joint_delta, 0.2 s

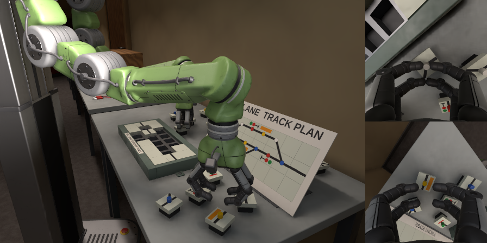R joints 30 12 46 39 139 120 -49, 516 -451 79, 0 0 -100, -93 37 0, 24, tips 18 -20 130, 18 20 130, -18 20 130, -18 -20 131. L joints -15 -5 29 79 134 129 44, 462 93 29, 0 0 -100, 25 97 0, 10, tips 18 13 130, 18 -12 131, -18 -8 130, -18 8 130. Torso joints 768. Base. Camera 429 -903 423, 2 94 -34, 100 -3 -2

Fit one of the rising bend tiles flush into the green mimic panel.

Rt500500500i500500500m500500500r500500499 L500500499500501498501490t500496498i500506497m500503497r500497497 B500500500
